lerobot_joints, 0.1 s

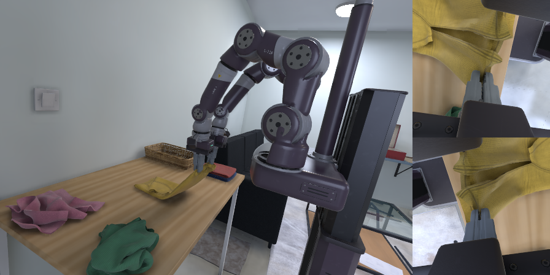R joints -24 -4 67 87 16 28 -79, 349 -28 191, 1 14 -99, 100 -1 0, 2. L joints -15 -4 63 93 17 26 -91, 351 81 189, 0 -14 -99, -100 1 0, 6. Torso joints 782. Base. Camera 24 753 463, 41 -89 -19, -89 -44 14
{"right_j1.pos": -24.2, "right_j2.pos": -4.3, "right_j3.pos": 66.6, "right_j4.pos": 86.6, "right_j5.pos": 15.5, "right_j6.pos": 28.2, "right_j7.pos": -78.6, "right_grip.pos": 2, "left_j1.pos": -15.0, "left_j2.pos": -3.8, "left_j3.pos": 63.1, "left_j4.pos": 93.3, "left_j5.pos": 17.4, "left_j6.pos": 26.2, "left_j7.pos": -91.2, "left_grip.pos": 7, "t1.pos": 782.0, "forward.pos": 0.0, "left.pos": 0.0, "turn_left.pos": 0.0}

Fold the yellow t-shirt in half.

{"right_j1.pos": -25.3, "right_j2.pos": -6.8, "right_j3.pos": 67.2, "right_j4.pos": 89.2, "right_j5.pos": 15.8, "right_j6.pos": 27.4, "right_j7.pos": -77.9, "right_grip.pos": 3, "left_j1.pos": -15.5, "left_j2.pos": -6.3, "left_j3.pos": 63.7, "left_j4.pos": 95.8, "left_j5.pos": 17.9, "left_j6.pos": 25.4, "left_j7.pos": -91.2, "left_grip.pos": 4, "t1.pos": 782.0, "forward.pos": -0.1, "left.pos": 0.0, "turn_left.pos": 0.0}
